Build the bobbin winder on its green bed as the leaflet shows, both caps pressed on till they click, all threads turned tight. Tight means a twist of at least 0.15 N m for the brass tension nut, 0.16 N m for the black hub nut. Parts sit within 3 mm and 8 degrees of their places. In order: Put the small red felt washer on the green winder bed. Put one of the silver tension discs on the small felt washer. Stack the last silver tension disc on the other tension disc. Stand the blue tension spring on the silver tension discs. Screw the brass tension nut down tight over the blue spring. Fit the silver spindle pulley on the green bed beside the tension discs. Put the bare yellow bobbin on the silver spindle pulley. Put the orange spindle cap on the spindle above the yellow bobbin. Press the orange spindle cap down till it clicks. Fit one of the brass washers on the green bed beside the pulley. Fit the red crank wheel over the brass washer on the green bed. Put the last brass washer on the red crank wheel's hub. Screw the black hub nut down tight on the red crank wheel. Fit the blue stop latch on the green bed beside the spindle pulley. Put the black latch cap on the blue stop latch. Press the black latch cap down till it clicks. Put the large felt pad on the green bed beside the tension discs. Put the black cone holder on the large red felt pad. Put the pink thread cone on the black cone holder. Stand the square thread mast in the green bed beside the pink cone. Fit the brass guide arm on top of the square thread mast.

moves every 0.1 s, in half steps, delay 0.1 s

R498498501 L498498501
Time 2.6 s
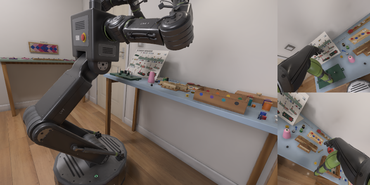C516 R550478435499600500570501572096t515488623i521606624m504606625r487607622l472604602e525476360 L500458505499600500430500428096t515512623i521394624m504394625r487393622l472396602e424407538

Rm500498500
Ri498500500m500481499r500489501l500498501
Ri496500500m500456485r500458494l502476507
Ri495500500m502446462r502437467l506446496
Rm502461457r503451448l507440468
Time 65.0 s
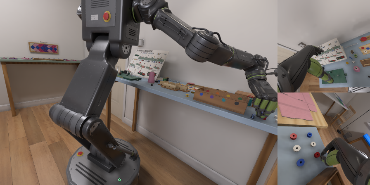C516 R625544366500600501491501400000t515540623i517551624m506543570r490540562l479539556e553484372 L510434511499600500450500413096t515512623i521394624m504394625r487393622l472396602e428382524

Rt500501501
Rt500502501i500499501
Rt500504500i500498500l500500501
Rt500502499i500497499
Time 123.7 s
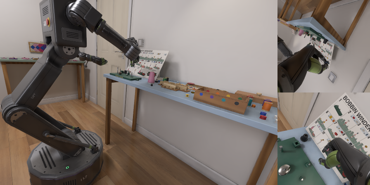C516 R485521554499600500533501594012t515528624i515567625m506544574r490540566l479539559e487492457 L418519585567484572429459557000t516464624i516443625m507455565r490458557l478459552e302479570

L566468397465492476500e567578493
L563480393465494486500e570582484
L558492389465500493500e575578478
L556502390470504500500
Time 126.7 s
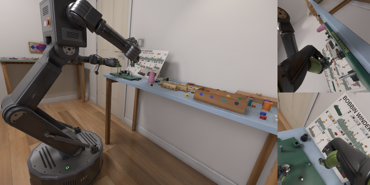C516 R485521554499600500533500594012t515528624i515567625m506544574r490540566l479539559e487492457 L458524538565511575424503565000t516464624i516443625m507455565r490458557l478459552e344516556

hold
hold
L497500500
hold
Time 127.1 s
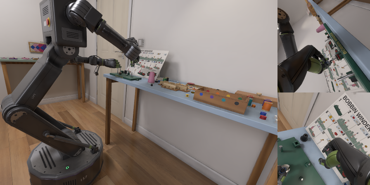C516 R485521554499600500533500594012t515528624i515567625m506544574r490540566l479539559e487492457 L458525538565511575424504565000t516464624i516443625m507455565r490458557l478459552e343516556

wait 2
L500500500
hold
L500500500
hold
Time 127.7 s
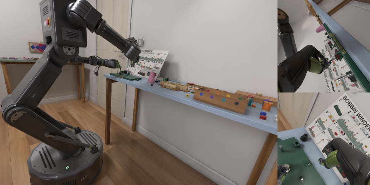C516 R485521554499600500533500594012t515528624i515567625m506544574r490540566l479539559e487492457 L458526538565511575424504565000t516464624i516443625m507455565r490458557l478459552e343516556

hold
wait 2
L499500498
hold
L499500498
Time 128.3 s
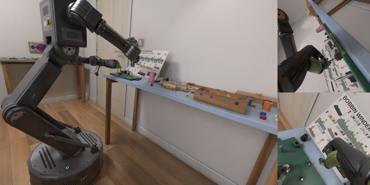C516 R485521554499600500533500594012t515528624i515567625m506544574r490540566l479539559e487492457 L458526538565511575424504565000t516464624i516443625m507455565r490458557l478459552e343516555

L499500498
L499502498
hold
L497500500
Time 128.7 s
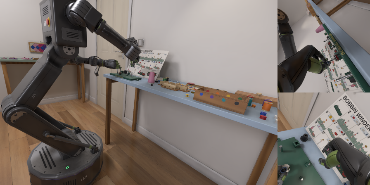C516 R485521554499600500533500594012t515528624i515567625m506544574r490540566l479539559e487492457 L458527538565511575424504565000t516464624i516443625m507455565r490458557l478459552e343517555

L498502501
L500504500
L499504498
L499504498
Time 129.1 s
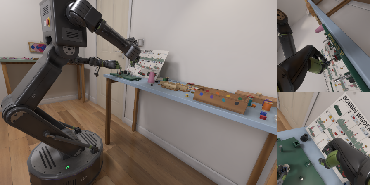C516 R485521554499600500533500594012t515528624i515567625m506544574r490540566l479539559e487492457 L458528538565511575424504565000t516464624i516443625m507455565r490458557l478459552e343517555

hold
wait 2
L499500498
L499504498
L499504498
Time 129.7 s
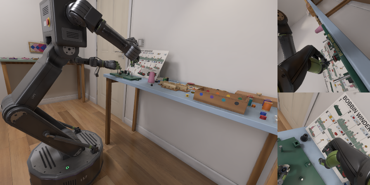C516 R485521554499600500533500594012t515528624i515567625m506544574r490540566l479539559e487492457 L458528538565511575424504565000t516464624i516443625m507455565r490458557l478459552e343517554

L499504498
L499504498
L497504500
L497504500
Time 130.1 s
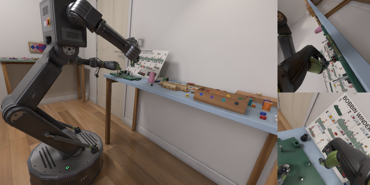C516 R485521554499600500533500594012t515528624i515567625m506544574r490540566l479539559e487492457 L459530538565511575424504565000t515464624i516443625m507455565r490458557l478459552e343518554

L497506500
L499508498
L499508498
L499506498
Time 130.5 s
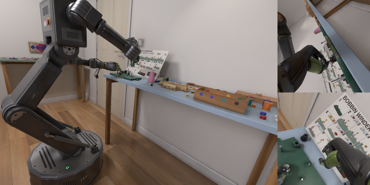C516 R485521554499600500533500594012t515528624i515567625m506544574r490540566l479539559e487492457 L458532538565511575424504565000t516464624i516443625m507455565r490458557l478459552e342518553

L499506498
L500504500
L500504500
L499502498
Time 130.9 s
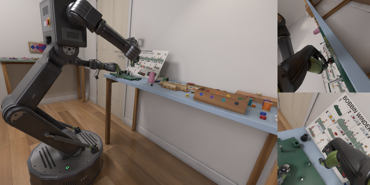C516 R485521554499600500533500594012t515528624i515567625m506544574r490540566l479539559e487492457 L458533538565511575424504565000t516464624i516443625m507455565r490458557l478459552e342519552

L498502497
hold
hold
Lt503494498
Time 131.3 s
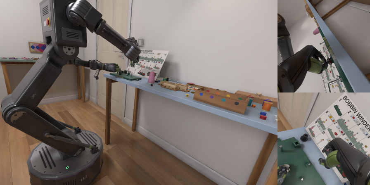C516 R485521554499600500533500594012t515528624i515567625m506544574r490540566l479539559e487492457 L458534538565511575424504565000t515463624i516443625m507455565r490458557l478459552e342519552

hold
hold
Rt500493500i500505500 Lt501497499i500503499
Lt499500500i500499500
Lt500502500i500498500
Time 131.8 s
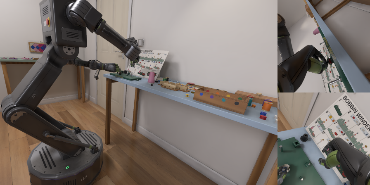C516 R485521554499600500533500594014t515526624i515568625m506544574r490540566l479539559e487492457 L458534538565511575424504565000t516463624i516443625m507455565r490458557l478459552e342519552

Lt500504500i500496500
Lt500508500i499491500m500500502r500501502l500500502
Lm500502504
Li499495500m500501503r500501506l500501505
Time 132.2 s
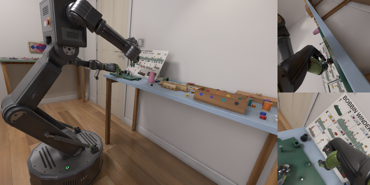C516 R485521554499600500533500594021t515521624i515572625m506544574r490540566l479539559e487492457 L458534538565511575424504565006t515468624i516439625m507455565r490458558l478459553e342519552

Lm500502504
Lm500501504l500500503
Lr500500502l500500502
L495486496m499500502r500500502l501501502
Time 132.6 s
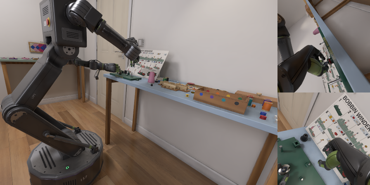C516 R485521554499600500533500594022t515521624i515572625m506544574r490540566l479539559e487492457 L458534538565511575424504565012t515472624i515433625m507458571r490459563l478460557e342519552

L489470491502500499500m499499502l501500501e499492513
R500490497 L481456487r500500502l501500501
R505478494 L471444484498500501500
R520480483 L463434497489496505500m500499501
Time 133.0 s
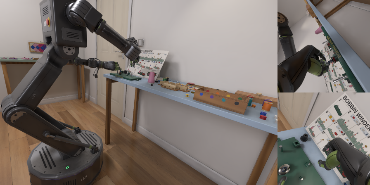C516 R486521554499600500533500594022t515521624i515572625m506544574r490540566l479539559e487492457 L456529537565511575424504565012t515472624i515433625m506457573r490459565l479460559e341518554

R540494466500498500500 L454426521480492510500
R560512449501496502500 L454432546471490511500e480454551
R576526435501494502500 L464450563465486513500
R586534428500494500500e516494424 L473466572464484511500
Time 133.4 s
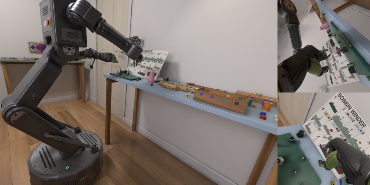C516 R494520547499600500532500595022t515521624i515572625m506544574r490540566l479539559e490491450 L447515541561526575421508561013t515473624i515433625m506456574r490459566l479460560e337511562

R588538424500494500500 L478474575465482510500
R586538425500496500500 L479480577465480510500
R579538432500496500500 L479486577465480510500
R568534443500496500500 L479492577467478512500
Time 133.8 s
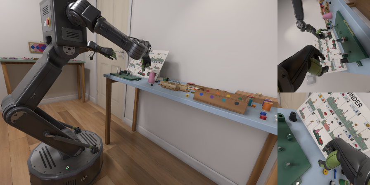C516 R514528532498600500528500596022t515521624i515572625m506544574r490540566l479539559e493490434 L441510557548550572413515547013t515473624i515433625m506456574r490459566l479460560e332500570

R555530453500496500500 L478496575468478513500
R539528465 L478498572468478513500
R524526478 L476502569469478515500
R512518489 L474504566469478515500
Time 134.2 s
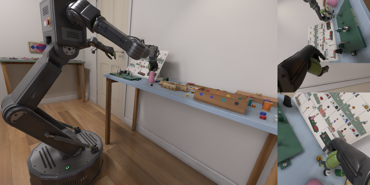C516 R526536522498600500525500597022t515521624i515572625m506544574r490540566l479539559e493490428 L436510573530571563405516528013t515473624i515433625m506456574r490459566l479460560e329491576

R502510496 L473504564468480513500
L471502563466480515500
R497500500 L472502557466482515500
L473498552464484511500
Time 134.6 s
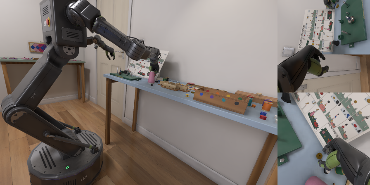C516 R528539520498600501525500597022t515521624i515572625m506544574r490540566l479539559e493491428 L430512587512587547401509509013t515473624i515433625m506456574r490459566l479460560e326484579

L472496547464484509500
L473492542466486507500
L476490532468490503500
L482486526471492501500
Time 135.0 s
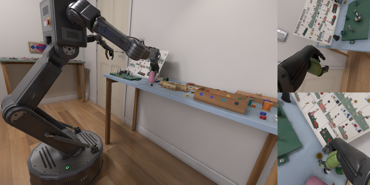C516 R528539520498600501525500597022t515521624i515572625m506544574r490540566l479539559e493491428 L424513597501597523400502496013t515473624i515433625m506456574r490459566l479460560e325480580

L484486519476494500500
L489488513483496500500
L491490509487496499500e501490504
L495492504
